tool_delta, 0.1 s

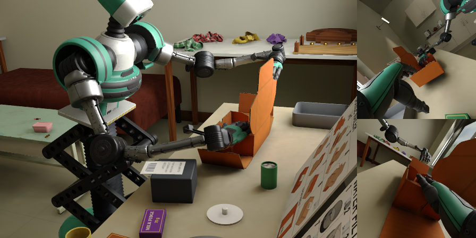R 143 560 1230, 14 86 48, 51 -48 71, 30, tips 56 104 75, 26 144 97, 4 154 102, -18 145 98, -42 129 76. L 322 451 1548, -21 84 -50, 34 55 77, 96, tips 15 9 124, 21 -102 125, 4 -102 125, -12 -102 122, -28 -99 105. Base. Camera 1311, -2 34 94, 100 6 0

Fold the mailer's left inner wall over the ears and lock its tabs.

R500496507500501500501t501499501i500500500m500500500r500500500l501499499 L499495532500496505480t500487500i500512500m500512500r500512500l500510504
